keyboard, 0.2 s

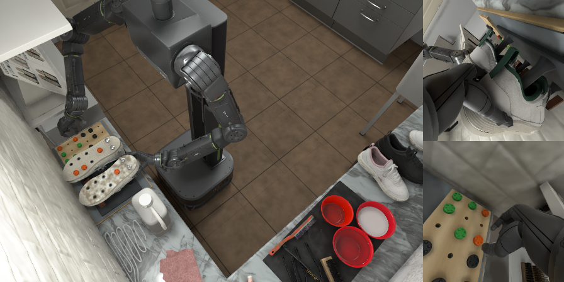R -650 1201 710, -1 100 0, -92 0 -40, 18, tips 13 18 104, 13 61 106, 6 37 62, -8 34 56, -18 33 50. L -347 1145 512, -76 -6 -65, 65 -1 -76, 68, tips 14 7 104, 17 -71 106, 4 -76 106, -10 -78 103, -23 -79 90. Base. Camera 1271, 0 87 49, 100 0 0

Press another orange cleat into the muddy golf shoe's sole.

L> x15
